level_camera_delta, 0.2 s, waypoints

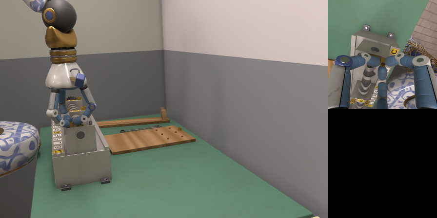R -231 204 775, 0 100 0, -100 0 -9, 11, tips 0 -13 132, 12 8 133, -11 6 132. Base. Camera 353, -1 22 98, 100 4 0

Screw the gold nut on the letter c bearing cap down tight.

R500500500500453500506t500498500i503501499m498501500
